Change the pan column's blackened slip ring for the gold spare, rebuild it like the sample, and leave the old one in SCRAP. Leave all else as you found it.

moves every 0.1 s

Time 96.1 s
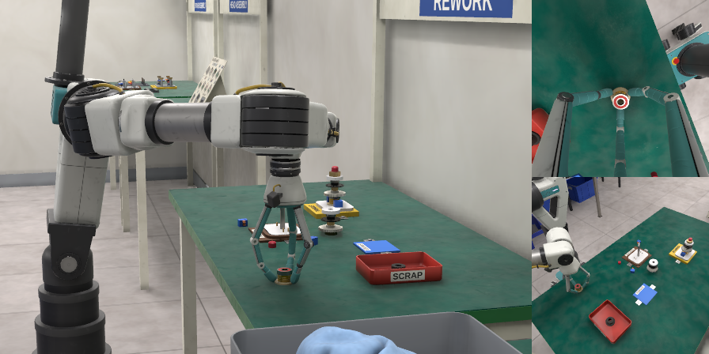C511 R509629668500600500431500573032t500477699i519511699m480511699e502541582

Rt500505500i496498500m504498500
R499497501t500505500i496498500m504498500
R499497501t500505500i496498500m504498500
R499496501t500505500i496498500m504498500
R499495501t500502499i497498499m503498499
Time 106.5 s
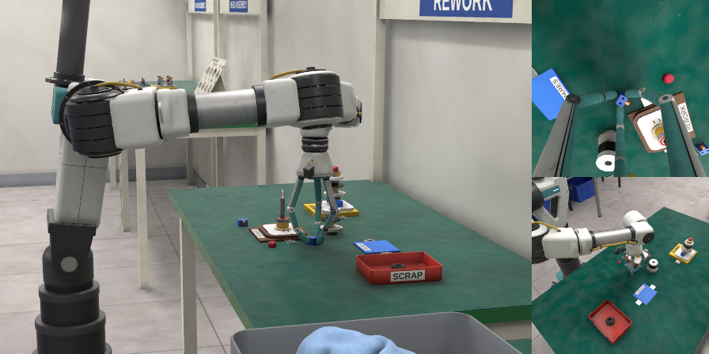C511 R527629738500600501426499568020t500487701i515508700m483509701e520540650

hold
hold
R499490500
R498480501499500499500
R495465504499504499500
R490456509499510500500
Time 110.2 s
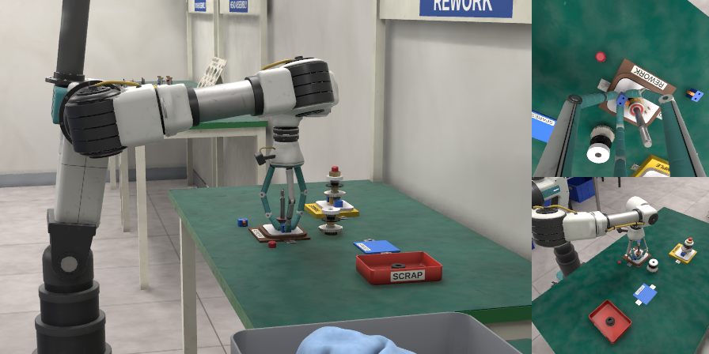C511 R511625753500600500480500598019t500488701i515509700m483509701e517536665

hold
Rt500502499i497500499m502500499
Rt500501500i499500500m500500501
Rt500499500i501500500m499501500
R499497501t500497501i501501500m499501500
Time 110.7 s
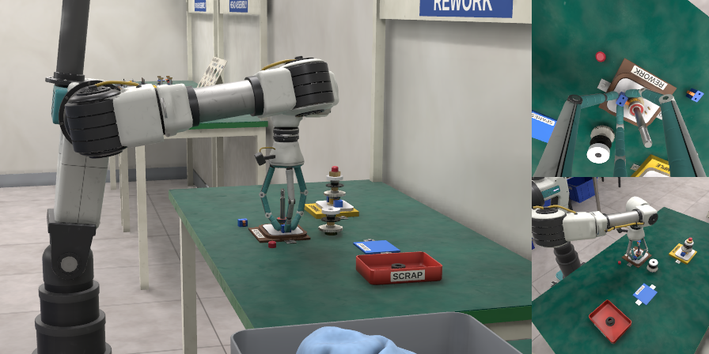C511 R511625753500600500480500598020t500488700i516509701m482509701e517536665

R499488501t500496500i502502500m498501499
R499476501t500496500i502502500m497502500
R499457500t500490499i506504499m494504499
R498440501499498500500t500491499i505502499m496503499
R496430503499492500500i502501499m499501499
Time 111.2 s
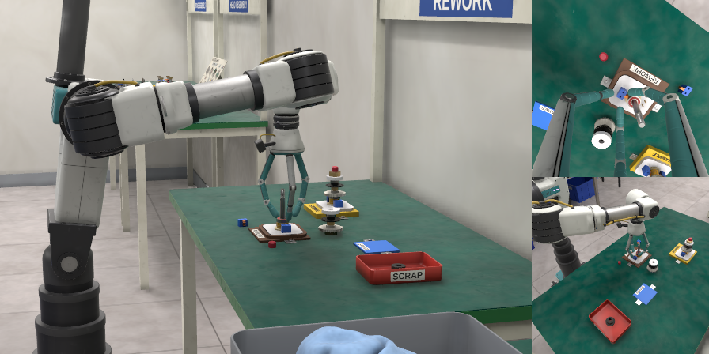C511 R511615753500600500479500598036t500477700i521512700m477513700e516531664

R493430507499482500500t500499500m502499500
R487445513500464500500
R483463519500448500500m502499500
R479483523500435500500
R478497525500429500500
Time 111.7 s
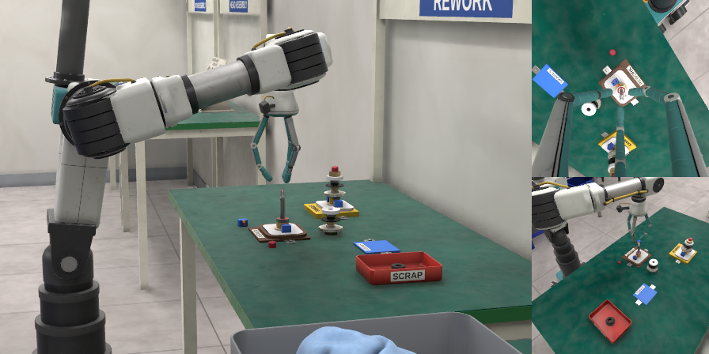C511 R507596757500600500438500578035t500476700i521512700m479512700e513523669

R477506526500426500500
R477511526500425500500
R477512526500425500500
R476513526500425500500
R477513527500425500500
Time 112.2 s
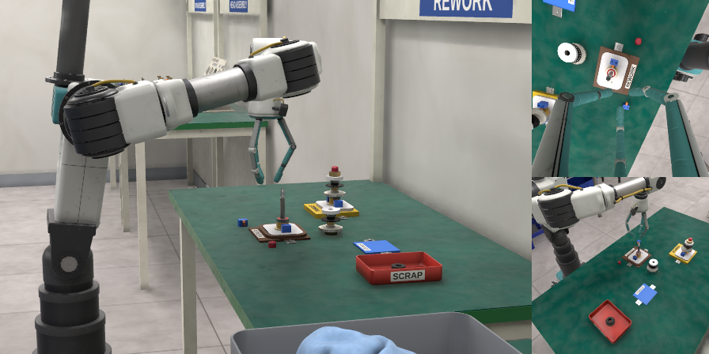C511 R498599767500600500400500492035t500476700i521512700m479512700e510529679

R477513526500425500500
R477514526500424500500
R477514526500424500500
R476516526501424500500
R477520526501426500500
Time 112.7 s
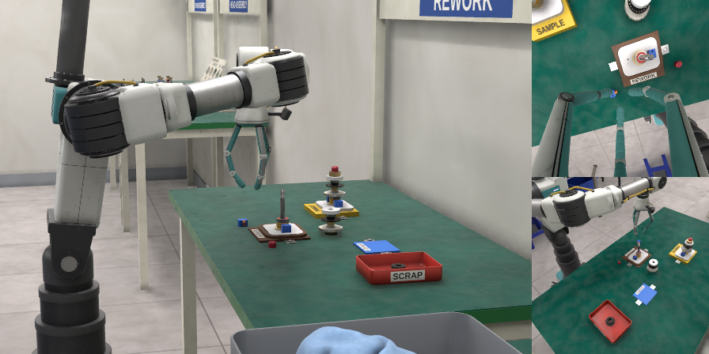C511 R490605777500600499452499412035t500476700i521512700m479512700e505534690

R479531523501433500500
R482541520500443500500
R487542513500460500500
R492537507500476500500
R496524503
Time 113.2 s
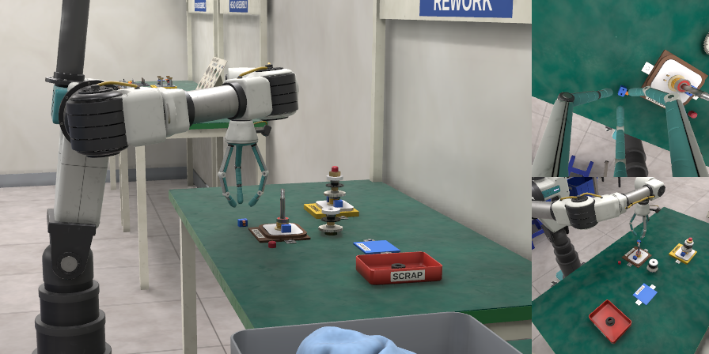C511 R484619784500600499520499402035t500476700i521512700m479512700e501543697

hold
hold
hold
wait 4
R500499499
hold
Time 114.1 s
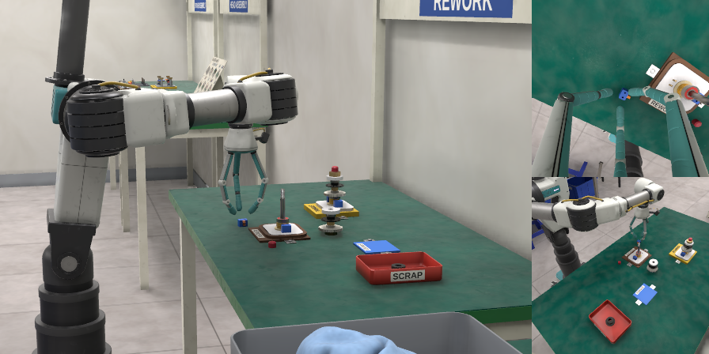C511 R484622784500600499524499403035t500476700i521512700m479512700e502545697

hold
R500507498501497500500t500501500i499499500m501500500
R501514498501494500500
R501519497501494500500i499499500
R501518498
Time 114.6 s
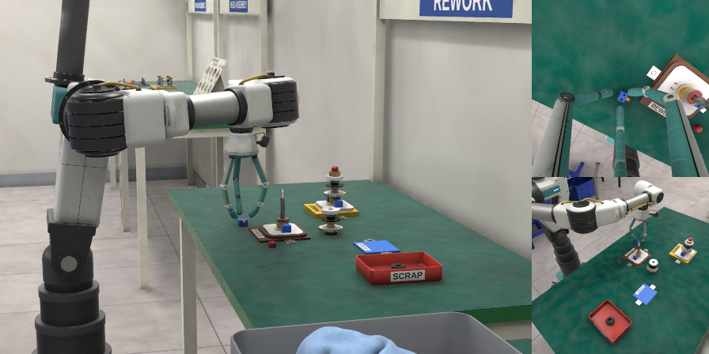C511 R484625784500600500528500404033t500477700i520511699m480512700e502546696

R499512499
R498507500500499500500
hold
R499500500
hold
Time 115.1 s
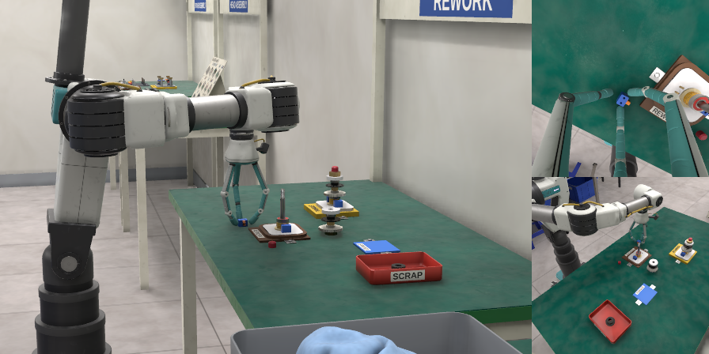C511 R484629783500600500530500405033t500477700i520511699m480512700e502548696

hold
Rt500502501i498499501m502499501
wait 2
Rt500503500i497498500m503498500
Rt500503500i497498500m504498499
Rt500503500i497498499m504498499
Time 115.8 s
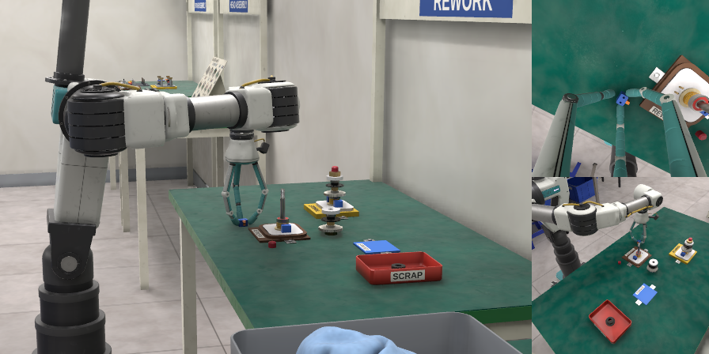C511 R484629783500600500530500405025t500481701i517509700m483510701e502548696

Rt500503500i496498499m504498499
Rt500504500i495499499m504498499
Ri495500499m504498499
Rt500504499i494500499m505498499
Rt500504499m505499499
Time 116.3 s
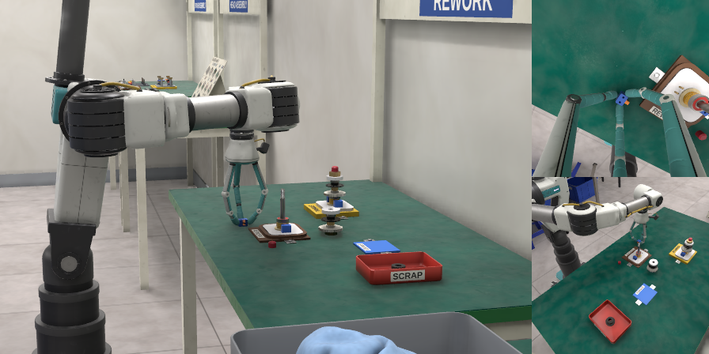C511 R484629783500600500530500405020t500486701i516509700m484508700e502548696

Rt500504499m506500499
hold
hold
R499490499
R500479499500500499500
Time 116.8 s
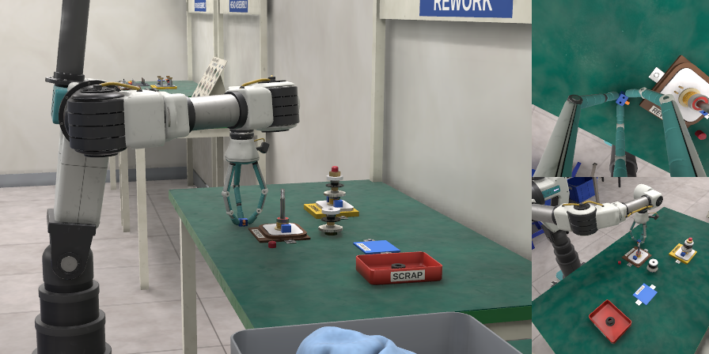C511 R484628783500600500530500405018t500490700i516509700m484509700e502548696

R504464497
R511455493
R526455484
R541462475500501500500
R550474469
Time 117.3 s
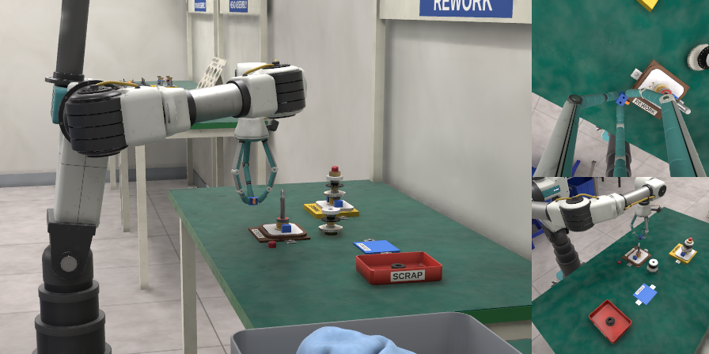C511 R491614780501600500530500404018t500490700i516509700m484509700e505540691

R551487468500502500500
R542504473499501500500
R530519481499501500500
R517526489
R507525495
